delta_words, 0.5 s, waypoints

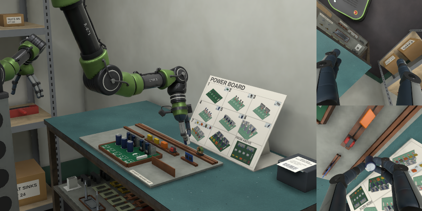R 109 576 1555, 22 96 19, 10 -21 97, 14, tips 0 -15 144, 12 17 146, -12 16 146. L -602 479 1853, 0 100 0, -94 0 35, 126, tips 0 75 145, 12 -74 147, -12 -74 147. Base. Camera 654, 0 28 96, 100 0 0

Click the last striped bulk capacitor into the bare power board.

R left 59 up 24 near 19 tipaway 25 cw 32 tipright 13 close 14t500520491i500482493m500484493 L away 1 B500500500
